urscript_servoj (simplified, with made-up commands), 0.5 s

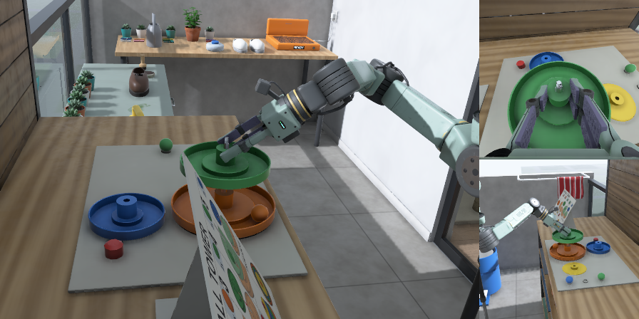R joints 57 102 -68 127 -114 78 67, 764 78 155, 78 11 -62, 14 -99 0, 36. Torso joints 586. Base. Camera 639 954 543, 11 -90 -42, -99 -15 6
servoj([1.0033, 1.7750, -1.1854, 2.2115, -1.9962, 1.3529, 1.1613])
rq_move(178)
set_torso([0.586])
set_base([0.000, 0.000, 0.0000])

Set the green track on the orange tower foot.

servoj([1.0099, 1.7100, -1.2981, 2.2732, -2.1246, 1.3231, 1.2172])
rq_move(198)
